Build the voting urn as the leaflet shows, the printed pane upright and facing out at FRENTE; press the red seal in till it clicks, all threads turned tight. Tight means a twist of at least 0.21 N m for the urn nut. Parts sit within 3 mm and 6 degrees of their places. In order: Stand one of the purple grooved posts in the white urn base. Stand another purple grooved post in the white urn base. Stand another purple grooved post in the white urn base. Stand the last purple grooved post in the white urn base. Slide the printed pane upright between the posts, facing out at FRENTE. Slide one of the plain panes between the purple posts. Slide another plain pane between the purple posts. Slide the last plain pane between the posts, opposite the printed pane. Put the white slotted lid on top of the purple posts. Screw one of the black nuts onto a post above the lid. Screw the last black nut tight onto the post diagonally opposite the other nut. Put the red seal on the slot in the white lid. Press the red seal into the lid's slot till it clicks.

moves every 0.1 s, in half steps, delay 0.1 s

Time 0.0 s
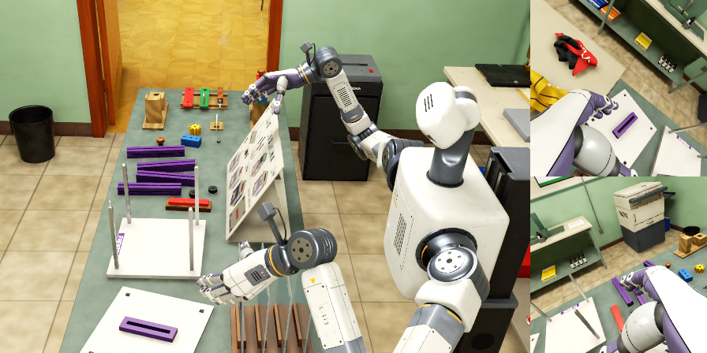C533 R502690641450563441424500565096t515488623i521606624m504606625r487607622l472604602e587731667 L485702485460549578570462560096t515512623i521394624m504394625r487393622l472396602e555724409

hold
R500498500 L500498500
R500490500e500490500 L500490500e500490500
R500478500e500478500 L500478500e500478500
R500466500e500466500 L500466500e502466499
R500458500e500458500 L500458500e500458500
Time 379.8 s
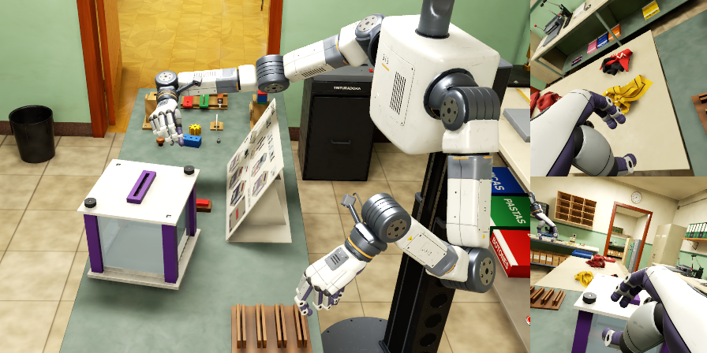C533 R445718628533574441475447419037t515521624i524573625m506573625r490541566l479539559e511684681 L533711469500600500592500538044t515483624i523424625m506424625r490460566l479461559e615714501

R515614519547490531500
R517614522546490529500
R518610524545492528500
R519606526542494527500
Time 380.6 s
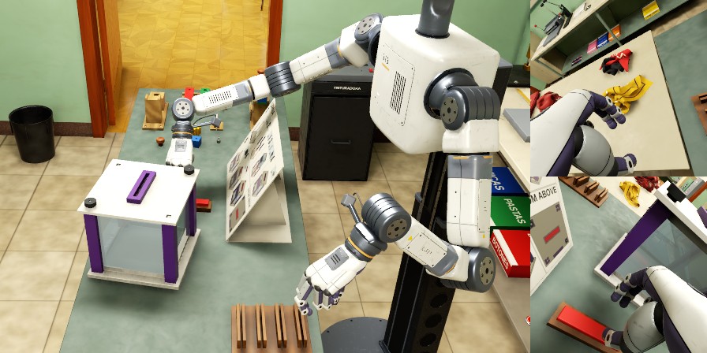C533 R450760638503600495497495400037t515521624i524573625m506573625r490541566l479539559e519691688 L533711469500600500592500538044t515483624i523424625m506424625r490460566l479461559e615714501

hold
hold
hold
R500512500
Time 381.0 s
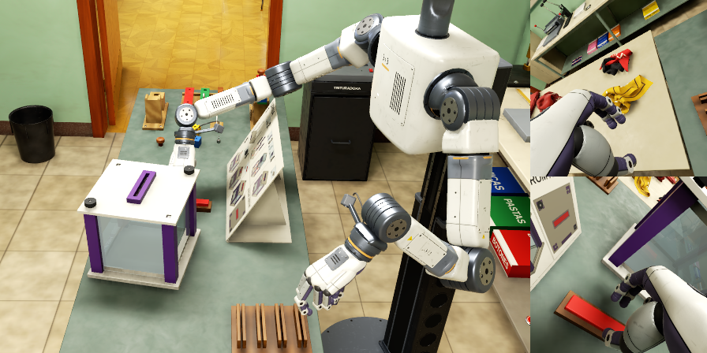C533 R450764639500600500498500400037t515521624i524573625m506573625r490541566l479539559e520691689 L533711469500600500592500538044t515483624i523424625m506424625r490460566l479461559e615714501

R500526500
R502540499
R500544500
R502540499
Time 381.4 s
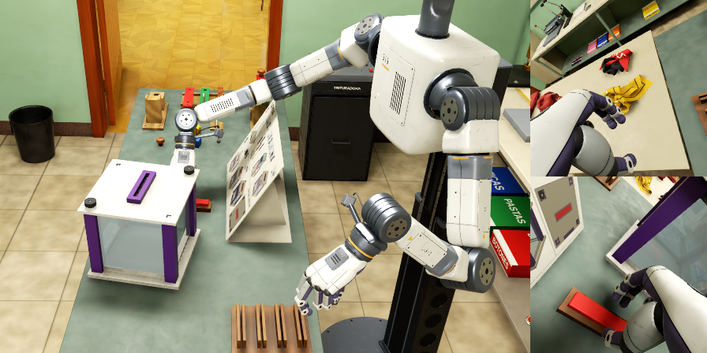C533 R450768639500600500498500400037t515521624i524573625m506573625r490541566l479539559e520693686 L533711469500600500592500538044t515483624i523424625m506424625r490460566l479461559e615714501

R500530500
R500516500
R500506500
hold
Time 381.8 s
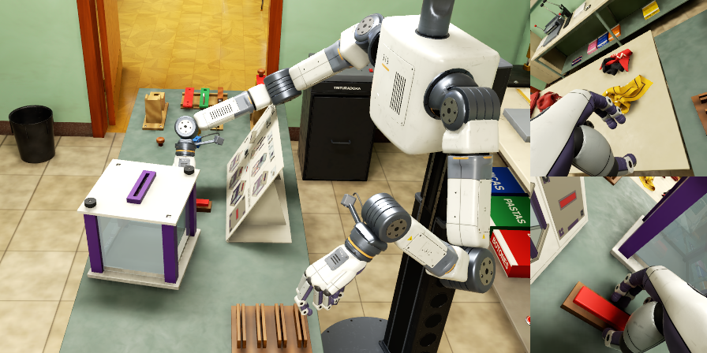C533 R450774639500600500498500400037t515521624i524573625m506573625r490541566l479539559e519694682 L533711469500600500592500538044t515483624i523424625m506424625r490460566l479461559e615714501

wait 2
Rt500506500i500495500m500496500
hold
Rt500506500i500495500m500496500
Rt500505500i500495500m500496500
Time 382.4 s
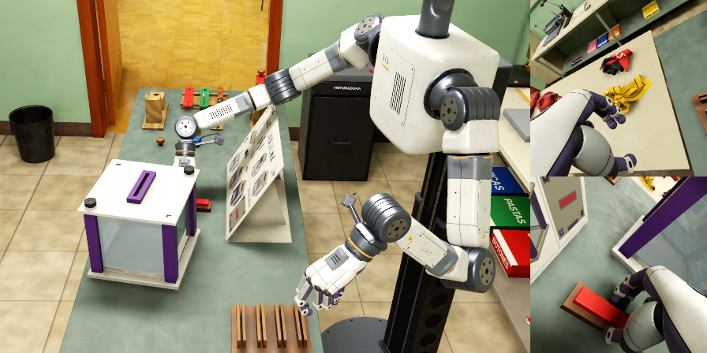C533 R450774639500600500498500400028t515526624i524569625m506569625r490541566l479539559e519695682 L533711469500600500592500538044t515483624i523424625m506424625r490460566l479461559e615714501

Rt500504500i500495500m500496500
Rt500504500i500495500m500496500
Rt500499500i499500500m500496500
Rt500501500i500499500m501500500
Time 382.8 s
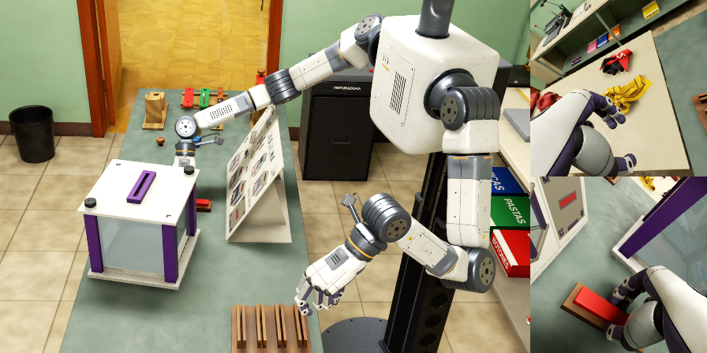C533 R450774639500600500498500400022t515528625i524565626m506565625r490541566l479539559e519695682 L533711469500600500592500538044t515483624i523424625m506424625r490460566l479461559e615714501

Rt501508498i499496499m500498499r500500499
Rt502516496i499493498m500496498r500500497l500500497
Rt502519494i499491497m499493497l501500497
Rt502517495r500500497
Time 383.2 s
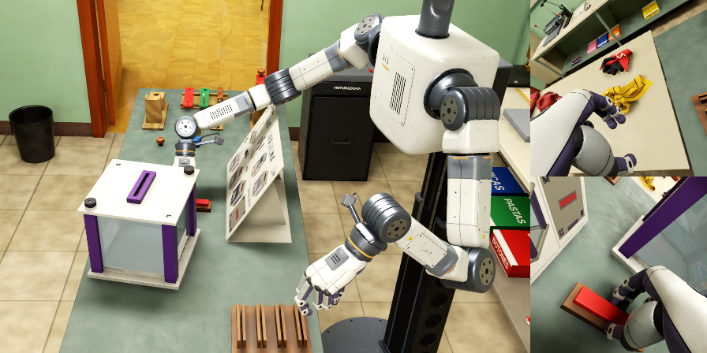C533 R450774639500600500498500400020t515530624i524564625m506565625r490541564l478539558e519695682 L533711469500600500592500538044t515483624i523424625m506424625r490460566l479461559e615714501

Ri499490497m500492497r500500497l501501498
Rl501501498
Rr500500497l500500498
Rr500500497l500500498
hold
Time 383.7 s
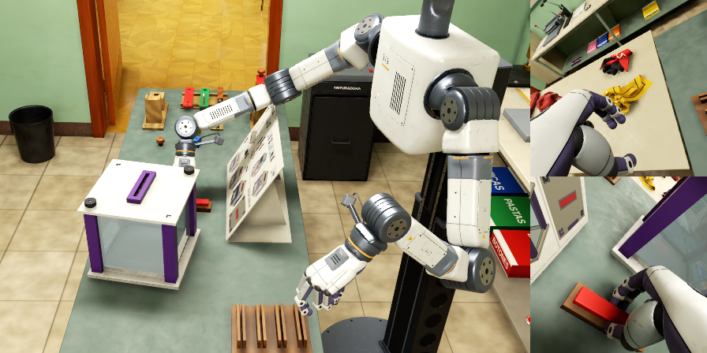C533 R450774639500600500498500400019t515530624i524564625m507565625r490541561l479540555e519695682 L533711469500600500592500538044t515483624i523424625m506424625r490460566l479461559e615714501

R500498500r500501497l500501498
R500482500
R498464501500502500500
R496442501t502517495r500501499l500501499
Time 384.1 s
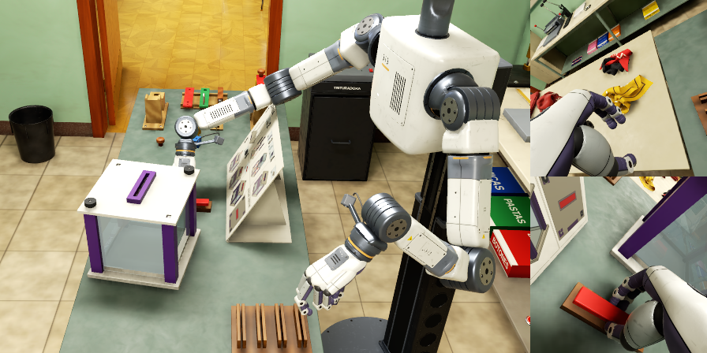C533 R450773639500600500498500400019t515530624i524564625m507565625r490541557l479541552e519694683 L533711469500600500592500538044t515483624i523424625m506424625r490460566l479461559e615714501

R494426502504504499500
R484404498508510497500
R475392495514516496500r499501499
R469384489516522494500e473446521
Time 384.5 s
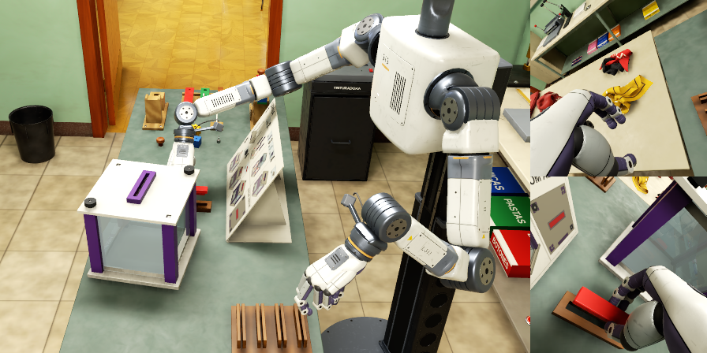C533 R449762639500600502496502400019t515530624i524564625m507565625r490542557l478542551e520690690 L533711469500600500592500538044t515483624i523424625m506424625r490460566l479461559e615714501

R469382482518528495500
R471382474521538496500
R473386463521546498500
R477394455519554499500
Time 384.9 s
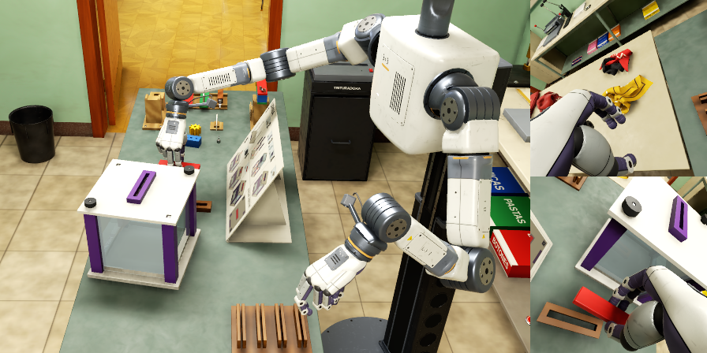C533 R443737636505599514477515404019t515530624i524564625m507565625r490543556l478542551e514680692 L533711469500600500592500538044t515483624i523424625m506424625r490460566l479461559e615714501

R480408448516558502500
R482422445512562507500
R483434442508562509500
R486446440504562509500
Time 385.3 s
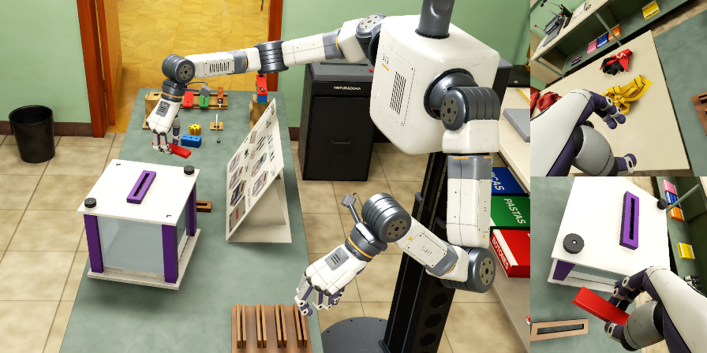C533 R439718627511597522443524421019t515530624i524564625m507565625r490543556l478542551e509674689 L533711469500600500592500538044t515483624i523424625m506424625r490460566l479461559e615714501

R487452437501562512500
R487464434497562514500
R488470431493562514500
R486480428490560514500
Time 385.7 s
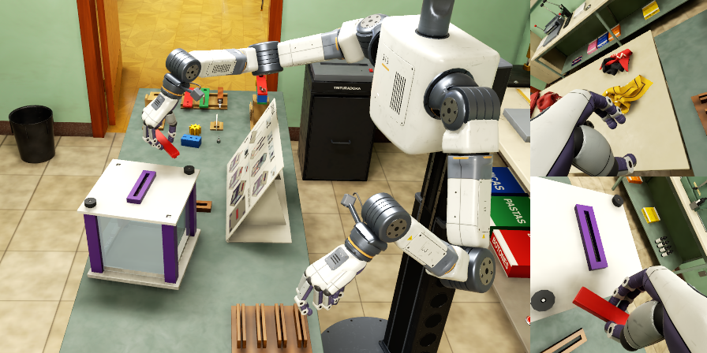C533 R437709615512598518415519451019t515530624i524564625m507565625r490543556l478542551e504672680 L533711469500600500592500538044t515483624i523424625m506424625r490460566l479461559e615714501

R481486421490560514500
R476496413490560514500e482498411
R473504405489558512500
R467516404489550509500
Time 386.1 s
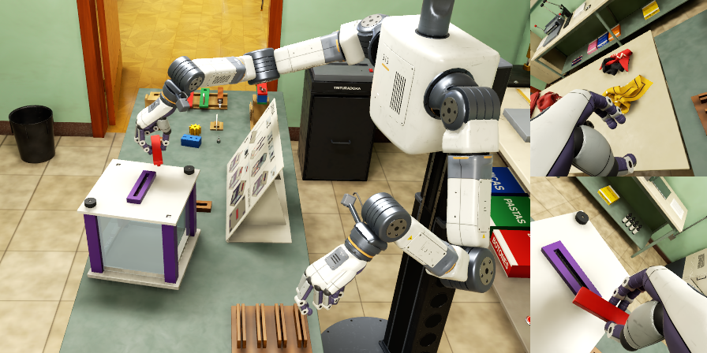C533 R433706600508599507401509488019t515530624i524564625m507565625r490543556l478542551e501673666 L533711469500600500592500538044t515483624i523424625m506424625r490460566l479461559e615714501

R466524412492540506500
R473532438495526503500
R485532467497514502500
R496524491
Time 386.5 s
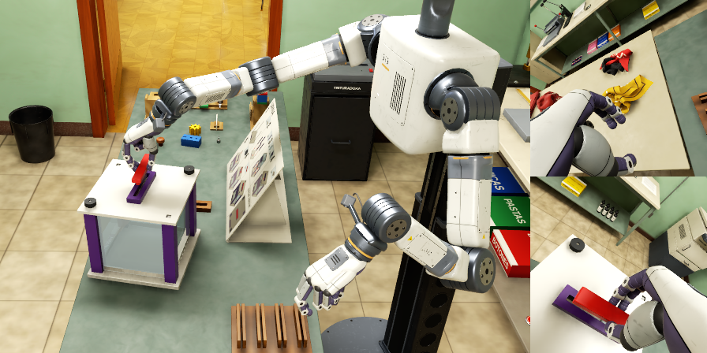C533 R427710583505600500401505515019t515530624i524564625m507565625r490543556l478542551e500672645 L533711469500600500592500538044t515483624i523424625m506424625r490460566l479461559e615714501

R500512500
hold
hold
hold
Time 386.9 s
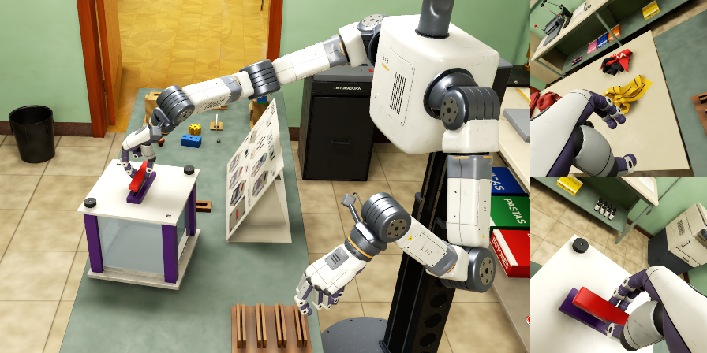C533 R426713582505600499402505518019t515530624i524564625m507565625r490543556l478542551e501673643 L533711469500600500592500538044t515483624i523424625m506424625r490460566l479461559e615714501

R501502497501500502500
R502504499501500504500
R502504499499498506500
R500504500500498507500
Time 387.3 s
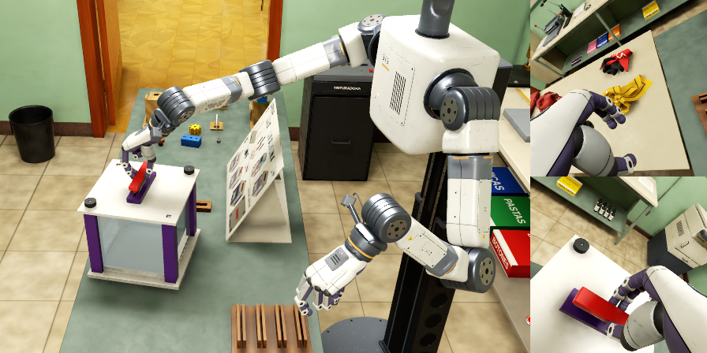C533 R427714581504600499402504517019t515530624i524564625m507565625r490543556l478542551e501673643 L533711469500600500592500538044t515483624i523424625m506424625r490460566l479461559e615714501

R502504499502500506500t503517494m499492497
R503504498501500504500
R502504499
hold
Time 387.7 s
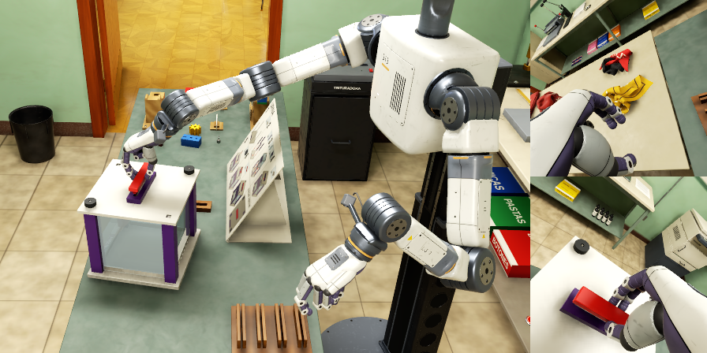C533 R427714581500600500401500517019t515530624i524564625m506564625r490543556l478542551e501674645 L533711469500600500592500538044t515483624i523424625m506424625r490460566l479461559e615714501

hold
hold
R500500500502498503500
R501500502501496504500
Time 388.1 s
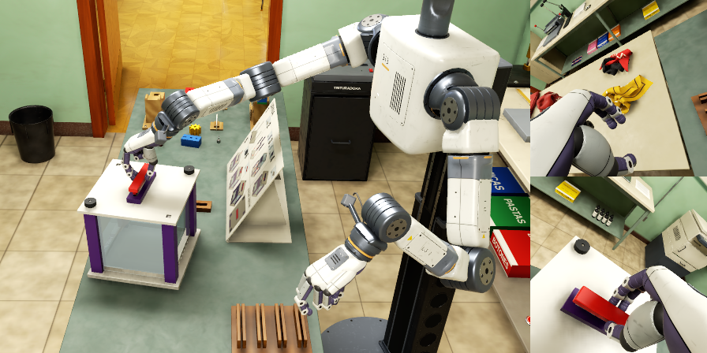C533 R427715581499600499401499517019t516530624i524564625m506564625r490543556l478542551e501675645 L533711469500600500592500538044t515483624i523424625m506424625r490460566l479461559e615714501

R501504502
R499508503499498503500
R498510501
R500510500
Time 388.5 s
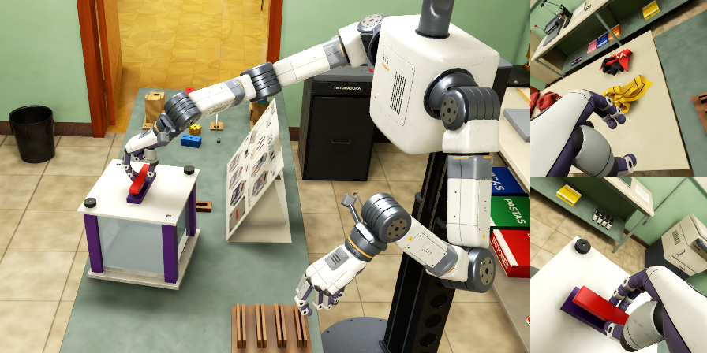C533 R427716582497600500401497515019t516530624i524564625m506564625r490543556l478542551e502676646 L533711469500600500592500538044t515483624i523424625m506424625r490460566l479461559e615714501

R500510500
R500510500
R500508500
hold
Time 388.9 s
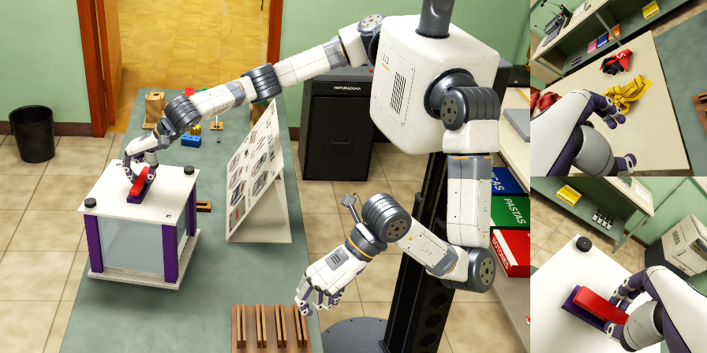C533 R427718582497600500401497515019t516530624i524564625m506564625r490543556l478542551e502676646 L533711469500600500592500538044t515483624i523424625m506424625r490460566l479461559e615714501

hold
hold
R500502500500502500500
R500504500499502498500
hold
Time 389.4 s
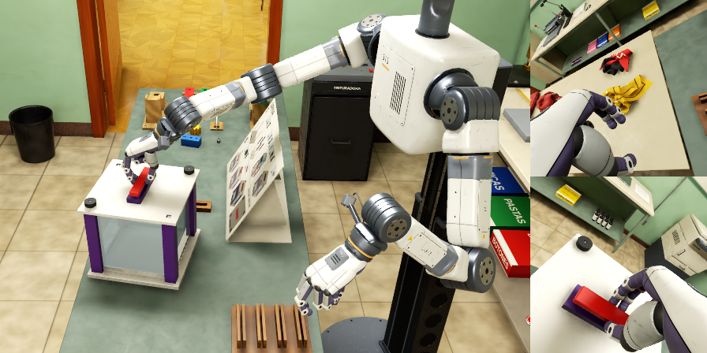C533 R427718582497600500401497515019t516530624i524564625m506564625r490543556l478542551e502677646 L533711469500600500592500538044t515483624i523424625m506424625r490460566l479461559e615714501

R500502500
hold
hold
Rt501508498i499495499m500496499
Rt500499500i500499500m500499500
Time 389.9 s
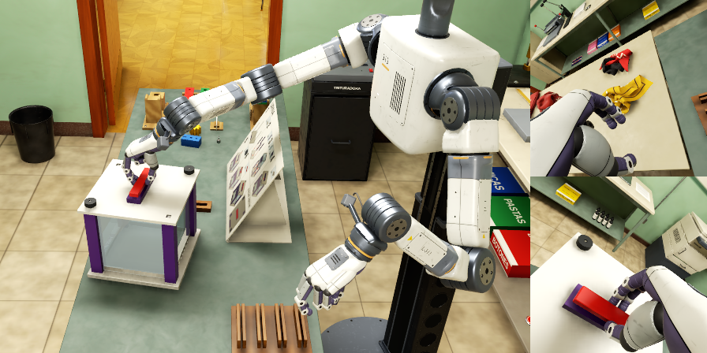C533 R427718582497600499401497515019t516530624i524564625m506564625r490543556l478542551e502677646 L533711469500600500592500538044t515483624i523424625m506424625r490460566l479461559e615714501

Rt500498500i500502500m500502500
Rt500496500i500504500m500504500
Rt500496500i500505500m500505500
Rm500503500
Rr500500503l501498502
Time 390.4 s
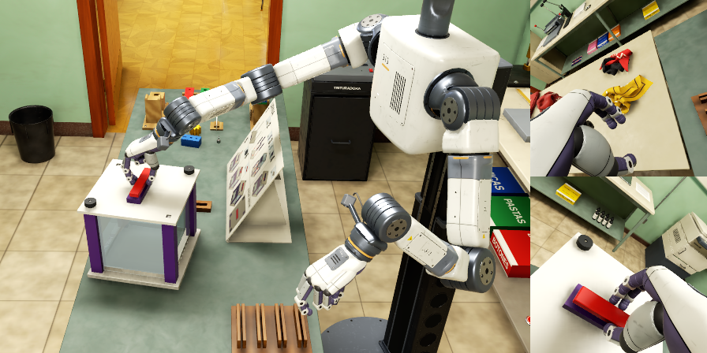C533 R427719582497600499401497515027t515526624i524568626m506568625r490543556l478542551e502677646 L533711469500600500592500538044t515483624i523424625m506424625r490460566l479461559e615714501

Rt500499500m500501500r500499504l500499503
Rt500499500r500498507l501498506
Rr500499504
R500494500r500501503l500500503
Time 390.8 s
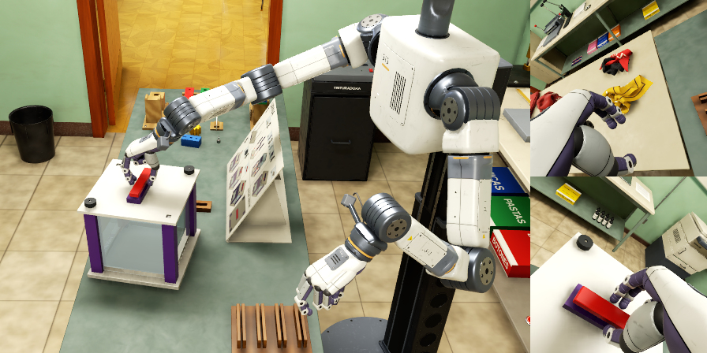C533 R427719582497600499401497515031t515524624i524570626m506570625r490541560l478540554e502677646 L533711469500600500592500538044t515483624i523424625m506424625r490460566l479461559e615714501

R500486500r500500502l500500502
R500478500r500500502l500500502
R500476500
R500480500r500500501
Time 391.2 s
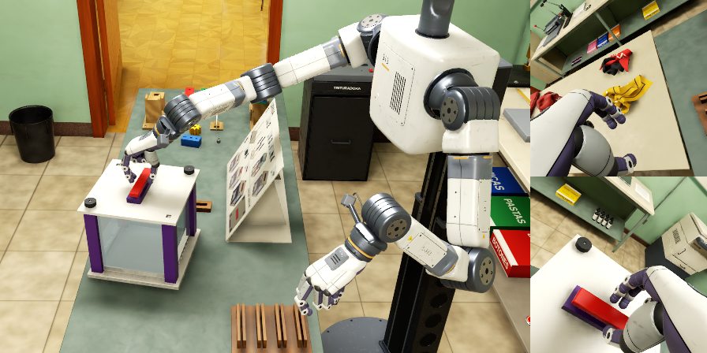C533 R427716582497600499401497515031t515524624i524570626m506570625r490541564l478539558e502676646 L533711469500600500592500538044t515483624i523424625m506424625r490460566l479461559e615714501

Rr500499501
hold
Rr500499501
hold
Rt500504500i499494500m500495500
hold
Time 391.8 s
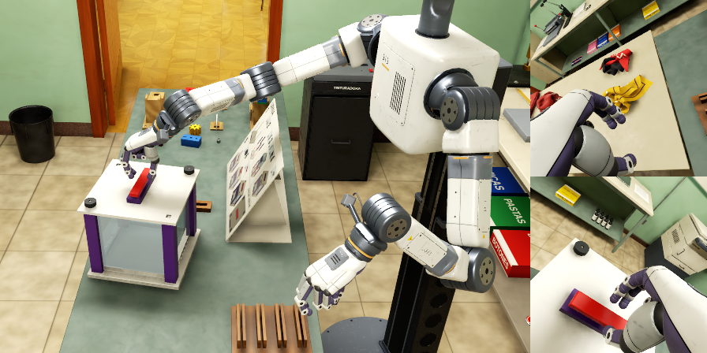C533 R427714582497600499401497515031t515524624i524570626m506570625r490540566l478539559e501675646 L533711469500600500592500538044t515483624i523424625m506424625r490460566l479461559e615714501

Rt500504500i500494500
Rt500504500i500494500m500495500
Ri500494500m500495500
Rt500503500i500494499m500495500
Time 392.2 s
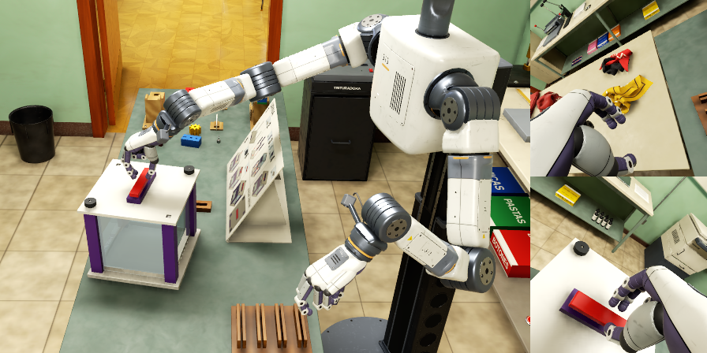C533 R427714582497600499401497515021t515528624i524563626m506565625r490540566l478539559e501675646 L533711469500600500592500538044t515483624i523424625m506424625r490460566l479461559e615714501

Rt500503500i500495499m500495500
Rt500504500i500497500m500495500
Rt500504500
Rt500504500
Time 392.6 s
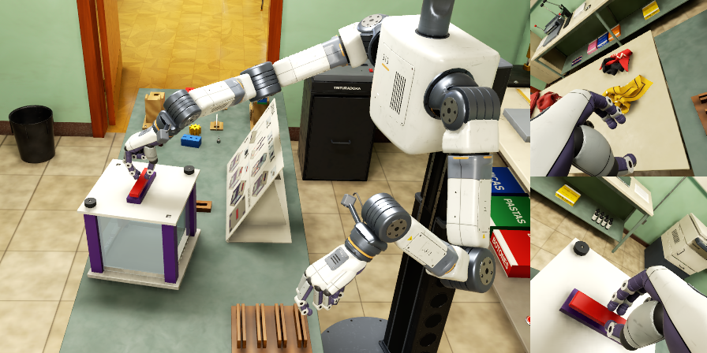C533 R427714582497600499401497515010t515532624i524556625m506558625r490540566l478539559e501675646 L533711469500600500592500538044t515483624i523424625m506424625r490460566l479461559e615714501

Rt500504500
Rt500503499i500498499m500498499
Rt501511496i499494497m499494497r500500498l501500499
Rt500503499i500498499m500498499r501500500l501500500
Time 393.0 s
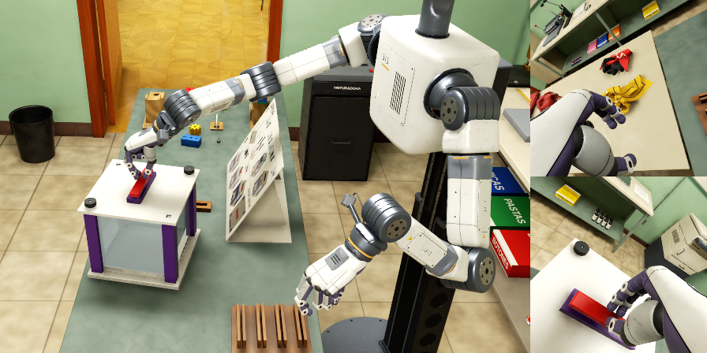C533 R427714582497600499401497515004t516537624i524555625m506556625r490540566l478539559e501675646 L533711469500600500592500538044t515483624i523424625m506424625r490460566l479461559e615714501

Rt500509498i499496499m500496499r500500498l501500499
Rt501515494i498493497m500494497r500500497l500500497
Rt502520491i498491496m499492496
Rt499494502i501504501m500504502r500500502l500500502
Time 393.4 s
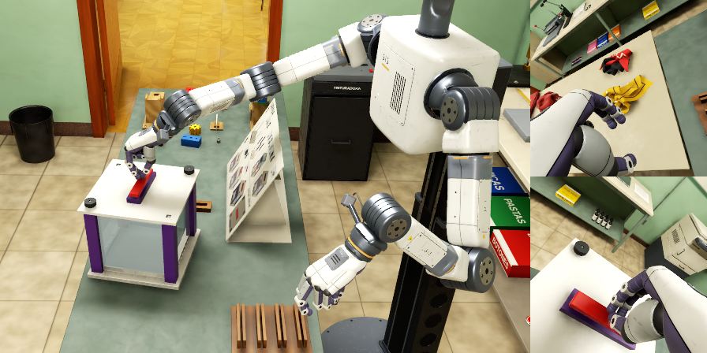C533 R427714582497600499401497515000t516544622i523552624m506552623r490540564l479539558e501675646 L533711469500600500592500538044t515483624i523424625m506424625r490460566l479461559e615714501

R500500500502500499500r500500502l500500502
R498502501501500497500t500493503r500500502
R497504499501500494500r500500501l500500501
R497510499m500501500
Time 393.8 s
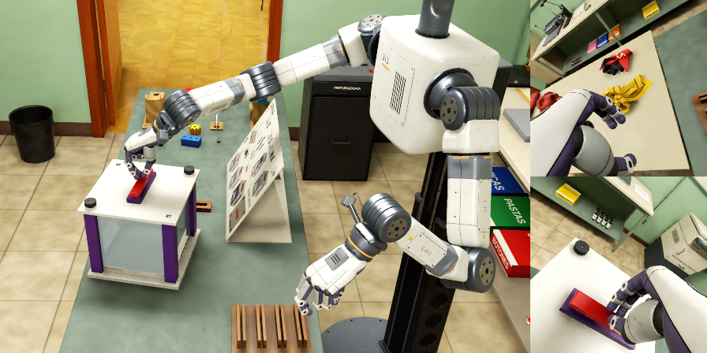C533 R427714582498600500401498515002t515539624i524556625m506555625r490540565l478539558e501675646 L533711469500600500592500538044t515483624i523424625m506424625r490460566l479461559e615714501

R499514498r500500501
R500518500
R500518500
R501524502
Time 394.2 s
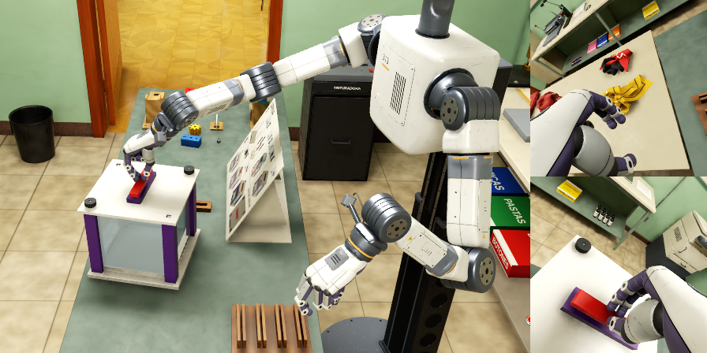C533 R426715581500600500401500515003t515538625i524556625m506556625r490540566l478539559e501675645 L533711469500600500592500538044t515483624i523424625m506424625r490460566l479461559e615714501

R498530501
R498532501i499499500
hold
hold
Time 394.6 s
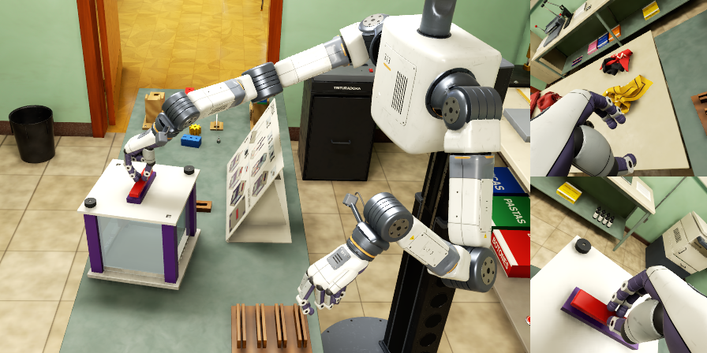C533 R427716581499600499401499515003t515538624i524556625m506556625r490540566l478539559e502675644 L534711469499600500592501538044t515483624i523424625m506424625r490460566l479461559e615714501

Rt501500500
hold
Rt502500500m500500501
hold
R499522503i501499501
R499508503
R499486503t502501500m501501501e494488506
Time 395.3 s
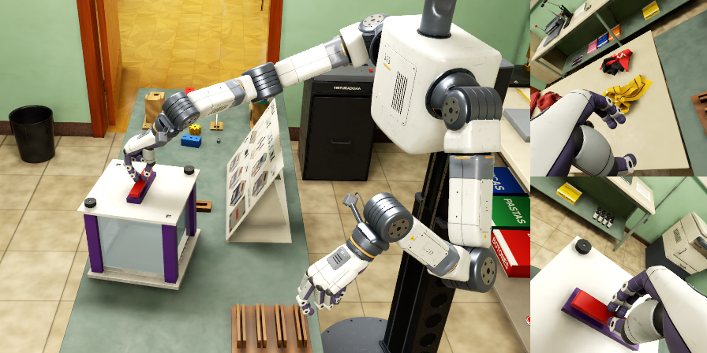C533 R426715581498600499401499515003t514537624i523556625m506555625r490540566l478539559e502675644 L534711469499600500592501538044t515483624i523424625m506424625r490460566l479461559e615714501

R501460502e489476505
R500440500t499500500m500501500
R503438501t499500500i500501499
R503458501m499500499
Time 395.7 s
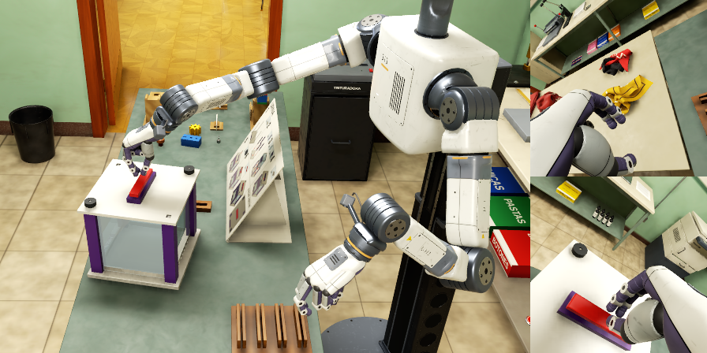C533 R426710582500600500401500515003t516538624i524555626m507556626r490540566l478539559e500672645 L533711469500600500592500538044t515483624i523424625m506424625r490460566l479461559e615714501

R500480500
hold
hold
hold
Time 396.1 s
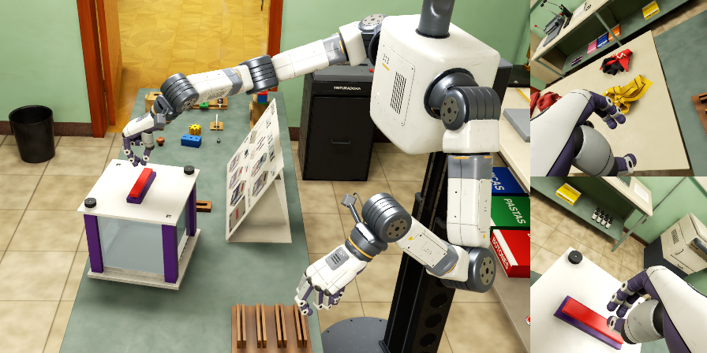C533 R427704582500600500401500515003t515538624i524556625m506556625r490540566l478539559e499670645 L533711469500600500592500538044t515483624i523424625m506424625r490460566l479461559e615714501

R500510500
R500520500
R500530500
R500530500
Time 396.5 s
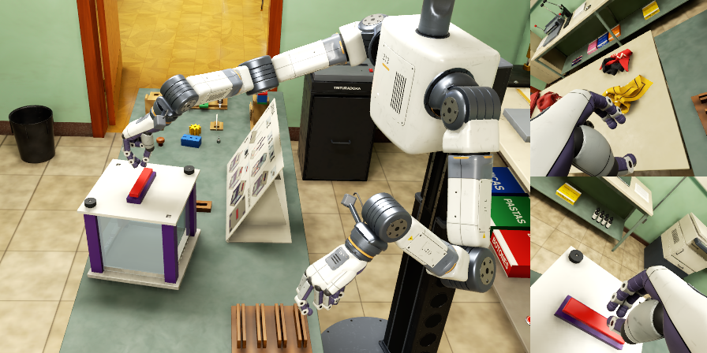C533 R427706582500600500401500515003t515538624i524556625m506556625r490540566l478539559e500670645 L533711469500600500592500538044t515483624i523424625m506424625r490460566l479461559e615714501

R500532500
R500532500
R500528500
R500524500
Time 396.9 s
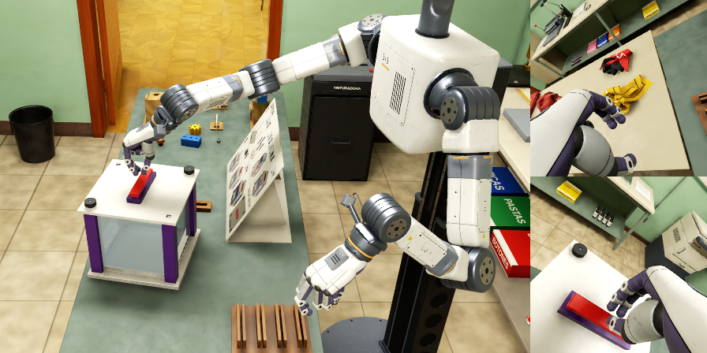C533 R426712582500600500401500515003t515538624i524556625m506556625r490540566l478539559e501673645 L533711469500600500592500538044t515483624i523424625m506424625r490460566l479461559e615714501

R500524500
R500524500
R500522500
R500526500
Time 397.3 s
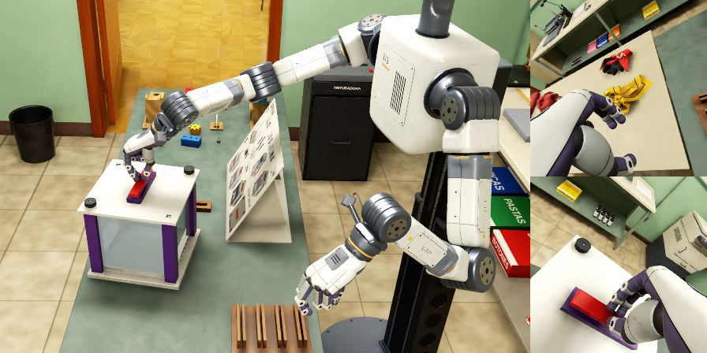C533 R426715582500600500401500515003t515538624i524556625m506556625r490540566l478539559e501675645 L533711469500600500592500538044t515483624i523424625m506424625r490460566l479461559e615713501

R500534500i499500500
R498538501
R498540501
Rt502500500i500499500
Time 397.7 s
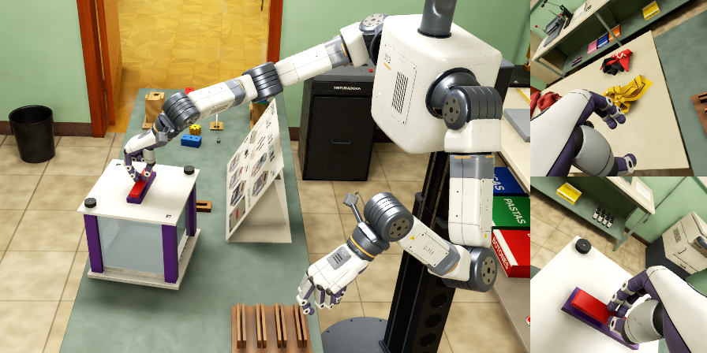C533 R427716581498600499401498515003t514538624i524556625m506556625r490540566l478539559e502675644 L534711469499600500592501538044t515483624i523424625m506424625r490460566l479461559e615713501

hold
Rm501500501
Rt503500501
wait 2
R499526503m500501501
R497514502t504500500i501499500
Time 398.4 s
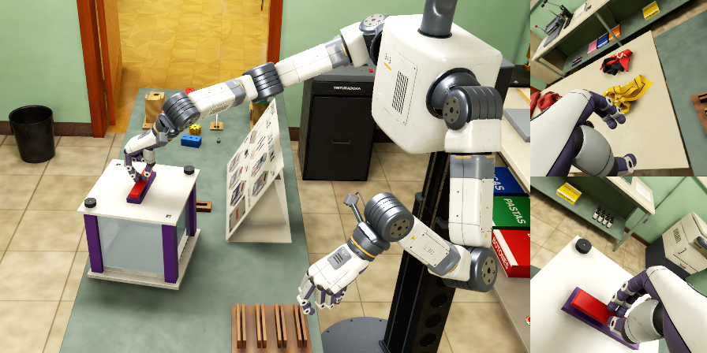C533 R427716581498600499401498515003t514538624i523556625m507555625r490540566l478539559e502675644 L534711469499600500592501538044t515483624i523424625m506424625r490460566l479461559e615714501

R498498501m500501501
R499480503m500502501
R500458500e489476505
R500440500t499500500i499500500
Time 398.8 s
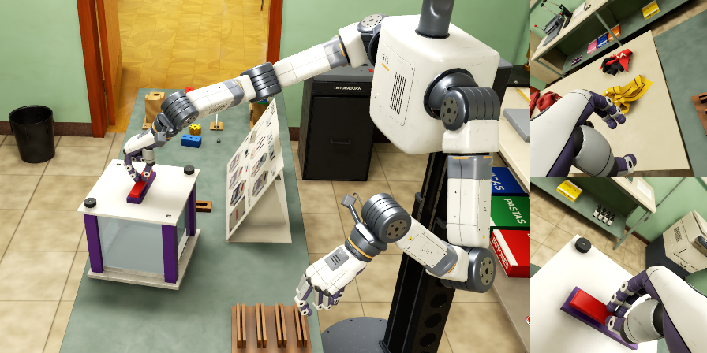C533 R426716582500600500401500515003t517537625i524555625m507555626r490540566l478539559e501675645 L533711469500600500592500538044t515483624i523424625m506424625r490460566l479461559e615714501

R503446501t498500500m500500499
R501460502m500499499
R498480501t498500500
hold
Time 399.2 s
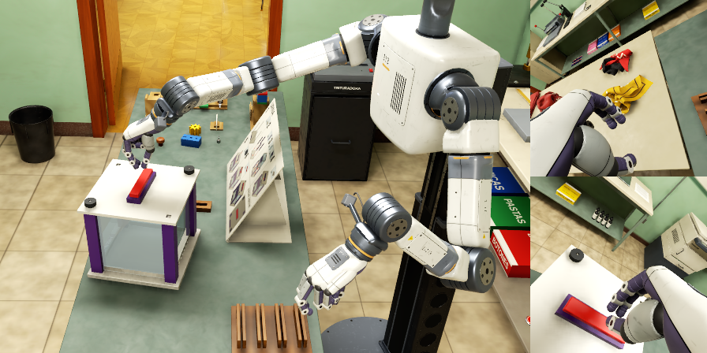C533 R427705582500600500401500515003t516538625i524555625m507556625r490540566l478539559e500670645 L533711469500600500592500538044t515483624i523424625m506424625r490460566l479461559e615714501

hold
hold
R510482501499496506500t500494500i500506500m500506500
R518462502501492512500t500483500i500518500m500518500
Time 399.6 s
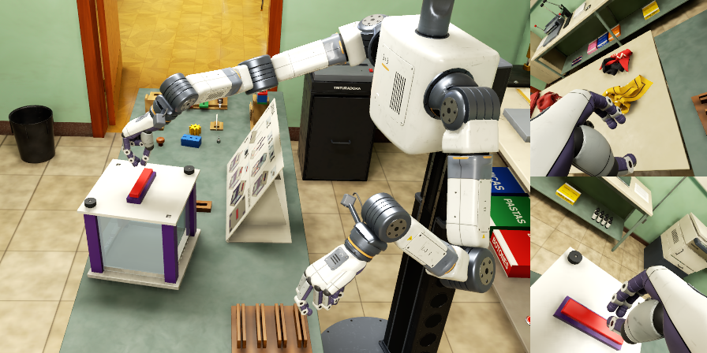C533 R426704582500600500401500515003t515538625i523555625m507556625r490540566l478539559e499670645 L533711469500600500592500538044t515483624i523424625m506424625r490460566l479461559e615714501

R531434503501488519500t500471500i500525500m500527500
R541414504500482522500t500472500i500528500m500527500
R549404506502478521500
R548408507505476518500e492474546
